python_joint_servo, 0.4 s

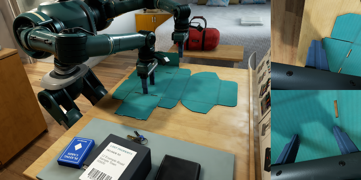R joints 94 25 -101 97 -89 79 -107, 450 -64 15, 1 0 -100, -1 -100 0, 68. L joints 99 39 -102 86 -83 84 -134, 520 209 60, 0 0 -100, -1 -100 0, 0. Torso joints 346. Base. Camera 743 -763 450, -39 77 -51, 91 41 -8
right.servo_j([1.633, 0.428, -1.771, 1.697, -1.545, 1.387, -1.870])
right.gripper.move(0.068)
left.servo_j([1.721, 0.688, -1.774, 1.509, -1.445, 1.470, -2.345])
left.gripper.move(0.000)
torso.move(0.346)
base.move(0.000, 0.000, 0.000)

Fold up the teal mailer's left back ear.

right.servo_j([1.618, 0.432, -1.778, 1.697, -1.556, 1.366, -1.871])
left.servo_j([1.635, 0.564, -1.782, 1.328, -1.476, 1.412, -2.396])
